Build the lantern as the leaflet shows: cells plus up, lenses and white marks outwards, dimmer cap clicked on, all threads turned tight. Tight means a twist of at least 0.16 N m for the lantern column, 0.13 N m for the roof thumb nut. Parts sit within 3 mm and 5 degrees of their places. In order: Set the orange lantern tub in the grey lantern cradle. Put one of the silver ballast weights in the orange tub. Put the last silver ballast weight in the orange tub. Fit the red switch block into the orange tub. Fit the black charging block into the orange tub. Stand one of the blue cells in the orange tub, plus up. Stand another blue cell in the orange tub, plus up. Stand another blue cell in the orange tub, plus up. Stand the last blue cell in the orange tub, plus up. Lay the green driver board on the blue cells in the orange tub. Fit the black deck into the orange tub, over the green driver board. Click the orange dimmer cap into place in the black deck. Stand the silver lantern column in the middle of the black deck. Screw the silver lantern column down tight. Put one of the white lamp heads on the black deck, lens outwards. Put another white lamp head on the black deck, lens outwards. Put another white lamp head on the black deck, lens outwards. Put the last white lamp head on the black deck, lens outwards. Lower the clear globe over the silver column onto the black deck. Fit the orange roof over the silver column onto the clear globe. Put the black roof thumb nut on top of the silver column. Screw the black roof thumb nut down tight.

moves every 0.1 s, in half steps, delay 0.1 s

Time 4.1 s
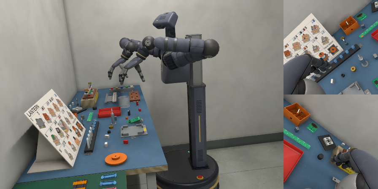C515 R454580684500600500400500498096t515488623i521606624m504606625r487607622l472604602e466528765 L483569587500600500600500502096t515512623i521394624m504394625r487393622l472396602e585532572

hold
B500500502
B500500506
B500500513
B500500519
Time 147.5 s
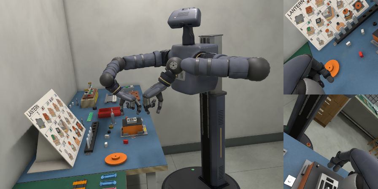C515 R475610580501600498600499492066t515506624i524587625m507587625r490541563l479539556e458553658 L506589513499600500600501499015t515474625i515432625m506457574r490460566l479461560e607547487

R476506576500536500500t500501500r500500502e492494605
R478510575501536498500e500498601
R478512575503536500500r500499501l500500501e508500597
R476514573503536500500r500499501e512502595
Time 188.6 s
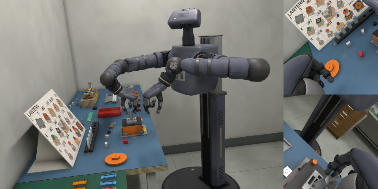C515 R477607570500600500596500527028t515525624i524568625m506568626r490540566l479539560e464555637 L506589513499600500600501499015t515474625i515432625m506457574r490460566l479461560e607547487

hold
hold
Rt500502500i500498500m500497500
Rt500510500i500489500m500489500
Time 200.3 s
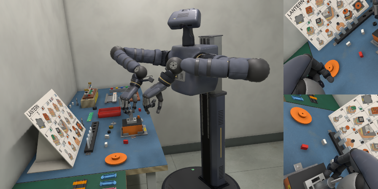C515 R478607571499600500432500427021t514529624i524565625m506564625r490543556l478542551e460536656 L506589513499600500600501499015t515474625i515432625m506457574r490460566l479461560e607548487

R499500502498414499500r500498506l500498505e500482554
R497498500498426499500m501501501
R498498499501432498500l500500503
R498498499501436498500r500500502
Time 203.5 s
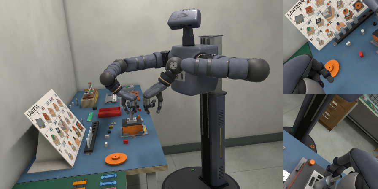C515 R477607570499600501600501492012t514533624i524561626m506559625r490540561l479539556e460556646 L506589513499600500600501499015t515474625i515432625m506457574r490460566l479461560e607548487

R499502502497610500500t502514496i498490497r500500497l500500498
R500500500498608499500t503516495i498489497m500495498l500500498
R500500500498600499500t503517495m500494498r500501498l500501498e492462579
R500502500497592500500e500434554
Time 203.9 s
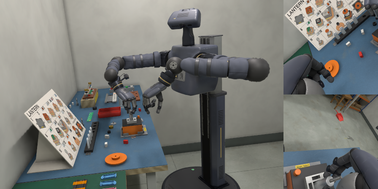C515 R477607571499600501571501430011t514533624i524560626m506559625r490540559l479539553e457553661 L506589513499600500600501499015t515474625i515432625m506457574r490460566l479461560e607548487

R502502501497578500500i498489496r500501499l500501499
R503502500497566500500
R501502498500562500500t504517494r499501499l500501499
R503502500501562498500
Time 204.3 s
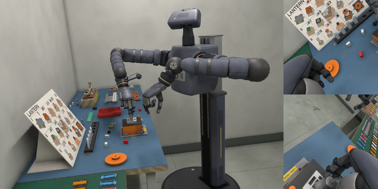C515 R477607571499600500517500401011t513533624i524559626m506558625r490541557l478540552e459537670 L506589513499600500600501499015t515474625i515432625m506457574r490460566l479461560e607548487

R503502500500562500500e504480495
R503502500500562500500i498490497m500495498r500502499l500501499
R501502498498566499500
R501500498500578500500
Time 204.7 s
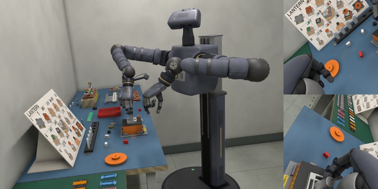C515 R477607571500600500471500404011t513533624i524559626m506559625r490543556l478542551e459534667 L506589513499600500600501499015t515474625i515432625m506457574r490460566l479461560e607548487

R503500497500592500500t506517494e505504437
R501502496500602500500
R501500496499608502500e518500401
R501502496500612500500
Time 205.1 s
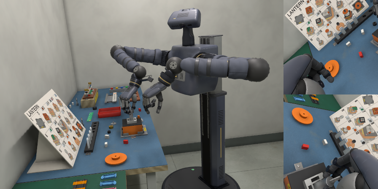C515 R477607571500600499414499448011t513533624i524559626m507559625r490543556l478542551e461535652 L506589513499600500600501499015t515474625i515432625m506457574r490460566l479461560e607548487

R501502496502610501500e529514398
R503502497502578501500
R501502496502534501500
Rt507518494
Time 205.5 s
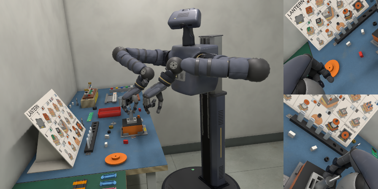C515 R478607570498600499400498501011t513533624i524559626m507559625r490543556l478542551e465537638 L506589513499600500600501499015t515474625i515432625m506457574r490460566l479461560e607547487

R500502500501502498500
hold
R500500497500500500500
hold
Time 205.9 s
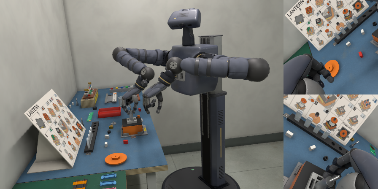C515 R478607570498600499400498501011t514533624i524560626m507559625r490543556l478542551e465537638 L506589513499600500600501499015t515474625i515432625m506457574r490460566l479461560e607547487

hold
hold
hold
R500502500503494500500t504509498i499494498m500498499
R500504500504480498500t500499500i500499500m500499500
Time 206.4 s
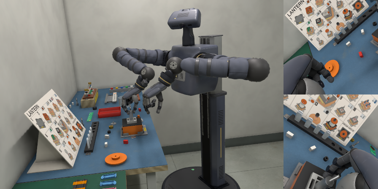C515 R478607570498600499400498499012t514533624i525560626m507559625r490543556l478542551e465537638 L506589513499600500600501499015t515474625i515432625m506457574r490460566l479461560e607547487

R498504499503448497500t500498500i500501500m500502500
R500502500503418497500t500498500i500503500m500503500e478492568
R502502501501404498500t500497500i500504500m500505500
R500500503500400500500t501494500i500509500m500507500r500499502l500499501e481496590
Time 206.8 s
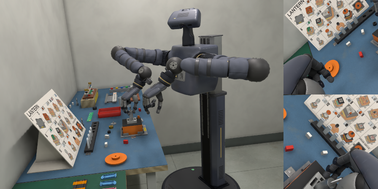C515 R478607570500600500410500457017t514529624i525562626m507562625r490543556l478542551e462536646 L506589513499600500600501499015t515474625i515432625m506457574r490460566l479461560e607547487

R499500502500400500500t501494500i499507499m500507500r500497503l501497503
R499498502500402500500t501498500i499504499m500504500r500499505l500499504
R497500503500414500500r500499503l501499503e500484554
R496498502500426500500i500499500r500500502l500501504
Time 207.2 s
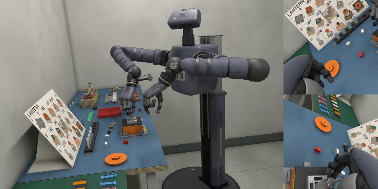C515 R478607571499600501461500408029t515524624i524569625m506568625r490541560l478540554e459535664 L506589513499600500600501499015t515474625i515432625m506457574r490460566l479461560e607547487

R498498499501434498500r500500502l501499504
R498498499500438497500r500500502l501499504
R497498497498440499500r500500502
R497500500500438500500r500500502e486566507
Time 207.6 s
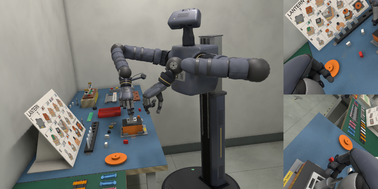C515 R477607570499600500515500401028t515525624i524568625m506568625r490541563l479539559e459535669 L506589513499600500600501499015t515474625i515432625m506457574r490460566l479461560e607548487

R499502502500432500500r500500502
R499502502500426500500r500500502
R498500499500418500500
R500500497500410500500
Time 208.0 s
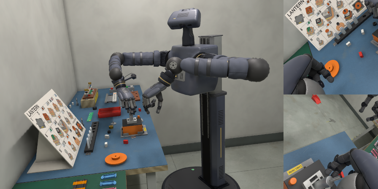C515 R477607571499600500564501423028t515525624i524568625m506568625r490541565l479539559e457550666 L506589513499600500600501499015t515474625i515432625m506457574r490460566l479461560e607547487

R501500498502404501500e508528424
R501500498502400501500
R500500497502400501500e522508407
R498500499502400501500
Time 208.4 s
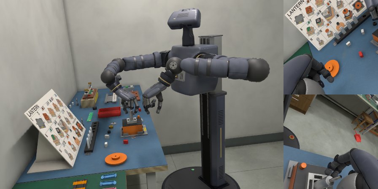C515 R477607570500600499599500486028t515525624i524568625m506568625r490541565l479539559e460556648 L506589513499600500600501499015t515474625i515432625m506457574r490460566l479461560e607548487

R500500500502412501500e529492418
R500500500502450501500
hold
R499500502502498501500
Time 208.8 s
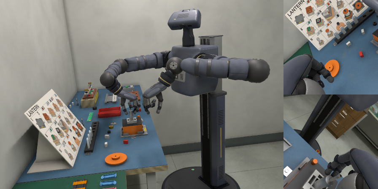C515 R477607570500600500597500526028t515525624i524568625m506568625r490541565l479539559e464555637 L506589513499600500600501499015t515474625i515432625m506457574r490460566l479461560e607548487

hold
hold
hold
Rt500501500i500499500m500499500
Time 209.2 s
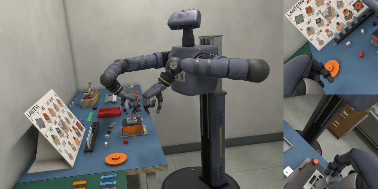C515 R477607570500600500596500526028t515525624i524568625m506568625r490541565l479539559e464555637 L506589513499600500600501499015t515474625i515432625m506457574r490460566l479461560e607548487

Rt500510500i500490500m500490500
R500500503t500503500i500499500m500499500
Ri500498500m500499500
Rt500504500m500495500
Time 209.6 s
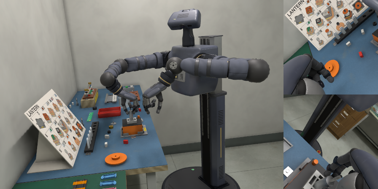C515 R477607570500600500596500526020t515530624i524564625m507565625r490541565l479539559e464555637 L506589513499600500600501499015t515474625i515432625m506457574r490460566l479461560e607548487

Rt500504500m500495500
Rt500504500m500495500
Rt500502499i499498499m500498499
Rt501509497i499494498m499495497r500500499l500501498
Rt501515495i499492498m499492496r500500497l500500497
Rt501516495l501500497
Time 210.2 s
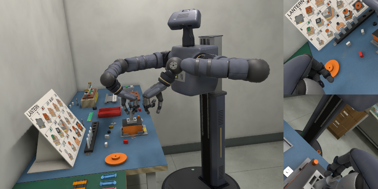C515 R477607570500600500596500526013t515534624i524562625m506560625r490541564l479539558e464555637 L506589513499600500600501499015t515474625i515432625m506457574r490460566l479461560e607548487

R500500500499510502500t501510497i499495499m500495498r500500497l501501497
R500500500499526502500r500500497l501501498
R500500503500556500500i499494498l500500498
R500500503500588500500r500500497l500500498e473498584
